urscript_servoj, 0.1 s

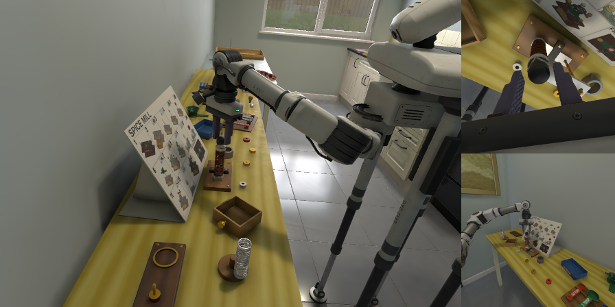R joints -63 108 72 98 70 105 92, 707 85 1028, 0 0 -100, 73 -68 0, 40. Torso joints 547. Camera 664 874 1402, 1 -88 -48, -99 -6 8
servoj([-1.0950, 1.8769, 1.2482, 1.7151, 1.2140, 1.8287, 1.6030])
rq_move(163)
set_torso([0.547])

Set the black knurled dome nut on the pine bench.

servoj([-1.0928, 1.8755, 1.2473, 1.7124, 1.2140, 1.8328, 2.0950])
